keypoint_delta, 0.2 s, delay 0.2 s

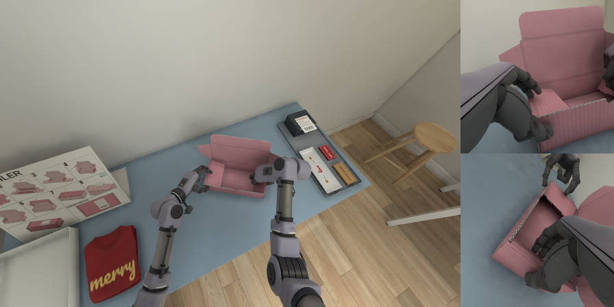R 143 752 277, 5 99 10, -98 3 17, 34, tips 15 21 124, 23 71 125, 5 70 124, -11 41 61, -27 39 56. L -100 723 278, 59 75 30, -11 44 -89, 59, tips 15 -10 125, 24 -83 125, 5 -85 125, -11 -40 66, -27 -38 59. Base. Camera 795, 0 87 50, 100 0 0

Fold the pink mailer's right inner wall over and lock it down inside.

R503503497473501503527499494t501520496i500492499m500491498r500501499l500500499 L501518497499495498497516476t500500500i500500500m500526496r500500500l500500500 B500500500
